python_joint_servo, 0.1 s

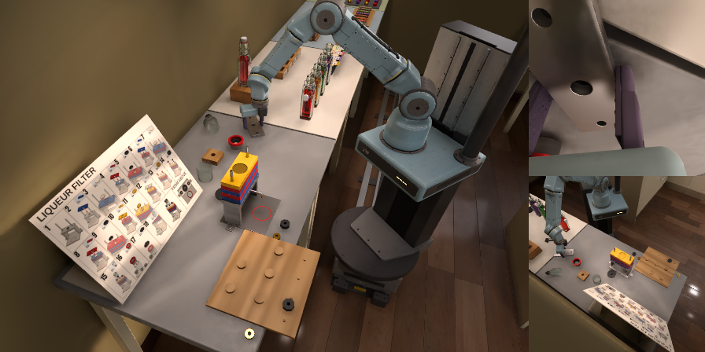R joints 46 50 2 96 -14 40 -130, 447 -385 865, -1 0 -100, -98 21 1, 55. Torso joints 560. Base. Camera 1024 636 1689, -37 -62 -69, -87 50 1
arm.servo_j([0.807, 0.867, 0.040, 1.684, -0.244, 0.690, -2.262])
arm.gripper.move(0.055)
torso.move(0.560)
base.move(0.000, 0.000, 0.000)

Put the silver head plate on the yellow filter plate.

arm.servo_j([0.805, 0.856, 0.041, 1.685, -0.247, 0.701, -2.263])
arm.gripper.move(0.046)
